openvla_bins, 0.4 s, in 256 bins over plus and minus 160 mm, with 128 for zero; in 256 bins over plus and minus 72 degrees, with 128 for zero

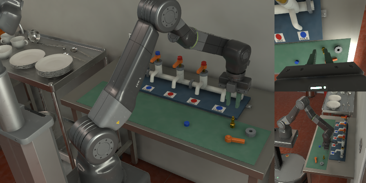R 376 46 1323, 8 83 55, 82 25 -51, 26. Base. Camera 894, -9 -83 -55

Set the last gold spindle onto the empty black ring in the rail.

127 149 116 128 128 128 60 128 128 128
